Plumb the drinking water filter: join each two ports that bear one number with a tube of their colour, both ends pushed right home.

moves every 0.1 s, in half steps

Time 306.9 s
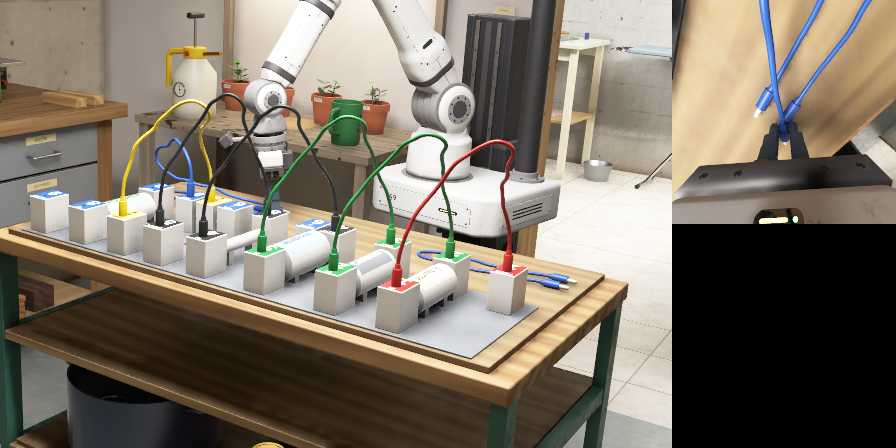C516 R476631739513599501493500600014e516498769

hold
hold
hold
R500494500
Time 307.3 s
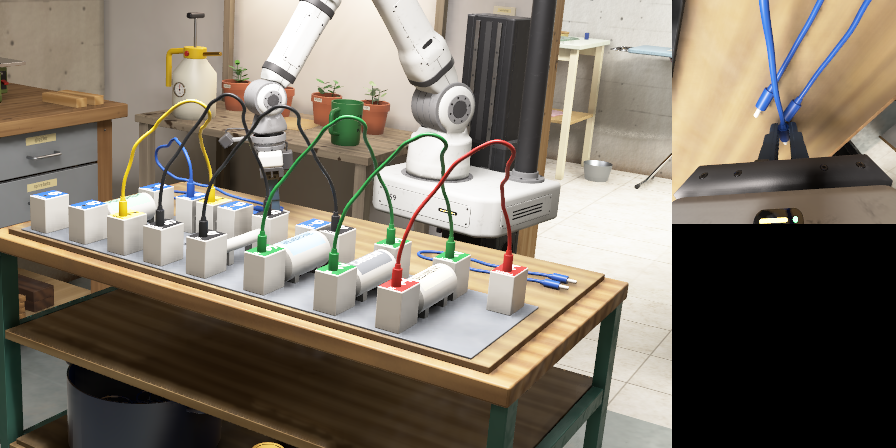C516 R476631739513599501493500600013e516498769

R500486500
R496468501501498504500
R492452500501496510500
R484442500497494521500
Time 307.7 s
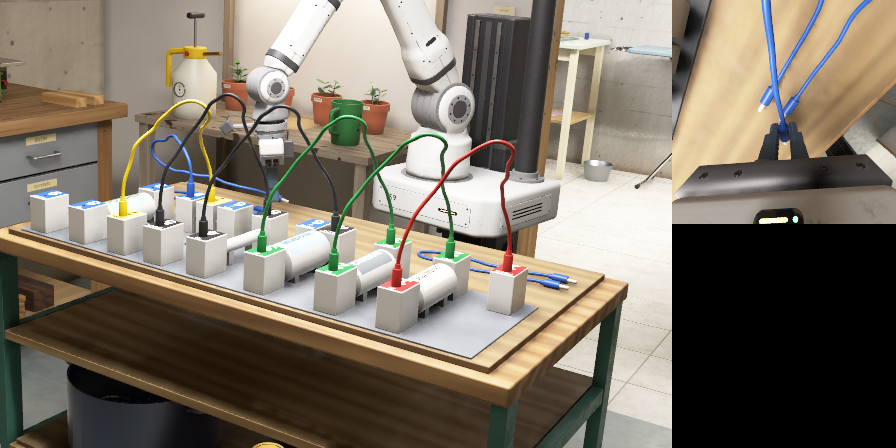C516 R475624739507600501491500600013e520495771

R476440502497490528500
R466440503496488532500
R456444499495490535500
R450446497493490537500
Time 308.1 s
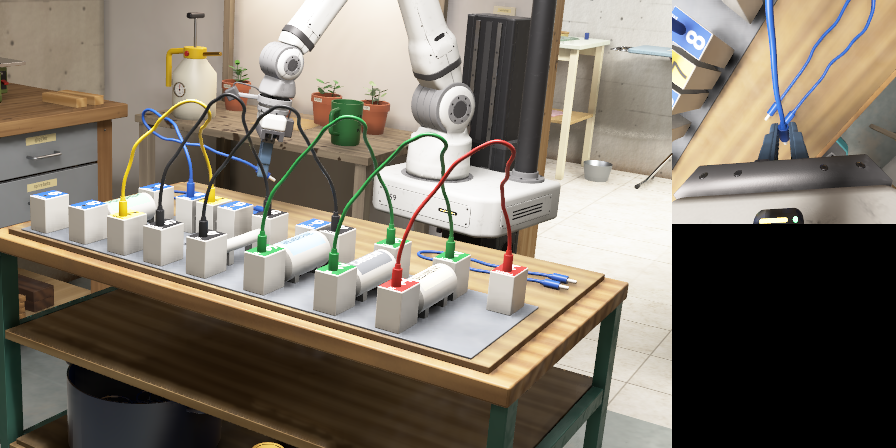C516 R467612739483599496483501599013e531489777

R443446494493490537500
R438446493493490535500
R433448489491490536500
R428450484488490534500
